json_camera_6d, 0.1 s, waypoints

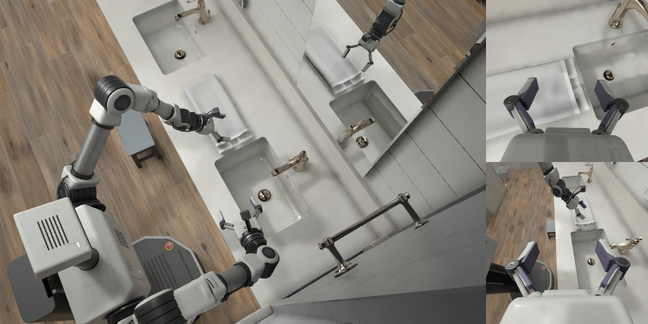R -22 136 1179, -36 -60 71, 91 -39 14, 96. L -67 -138 1562, 75 9 65, 20 91 -35, 96. Camera 1518, -1 -36 -93
{"right": {"position": [-0.022, 0.136, 1.179], "rotation": [-0.192, -0.697, -0.691, 0.913, -0.386, 0.136], "gripper": 0.096}, "left": {"position": [-0.067, -0.138, 1.562], "rotation": [0.631, -0.395, -0.668, 0.199, 0.914, -0.354], "gripper": 0.096}}

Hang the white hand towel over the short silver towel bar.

{"right": {"position": [-0.023, 0.136, 1.179], "rotation": [-0.190, -0.708, -0.681, 0.912, -0.384, 0.144], "gripper": 0.096}, "left": {"position": [-0.067, -0.138, 1.568], "rotation": [0.631, -0.395, -0.668, 0.199, 0.914, -0.354], "gripper": 0.096}}
